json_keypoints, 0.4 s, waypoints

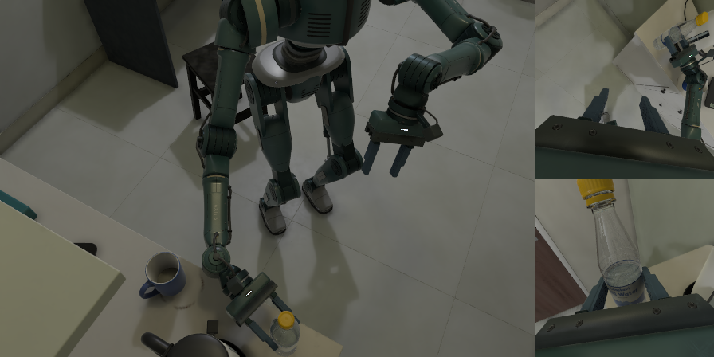R 675 -432 897, 92 34 -17, 35 -94 -1, 56. L 505 -120 1079, 26 -35 -90, -37 -90 24, 55. Camera 840 -540 1787, -49 23 -84, 44 90 -1
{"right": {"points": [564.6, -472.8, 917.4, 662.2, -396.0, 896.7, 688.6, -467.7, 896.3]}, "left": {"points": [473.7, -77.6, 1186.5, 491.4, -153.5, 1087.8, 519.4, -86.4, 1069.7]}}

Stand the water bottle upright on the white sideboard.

{"right": {"points": [564.6, -472.9, 917.1, 658.6, -386.2, 896.7, 692.3, -477.5, 896.2]}, "left": {"points": [473.2, -77.4, 1186.8, 491.0, -153.3, 1088.1, 519.0, -86.2, 1070.0]}}
